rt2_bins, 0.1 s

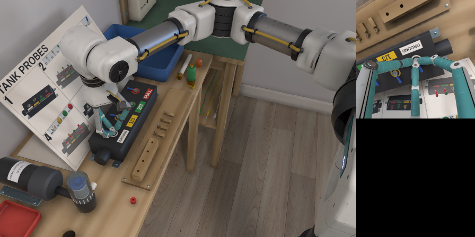R 615 -34 83, 3 -12 -99, 72 70 -6, 9, tips 0 -11 199, 11 4 199, -9 4 199. Base. Camera 204 397 741, 29 -61 -73, -90 -44 1

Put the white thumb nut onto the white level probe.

0 128 128 128 128 128 128 255 128 128 128 128 128 128 128 128 128 128 128 128
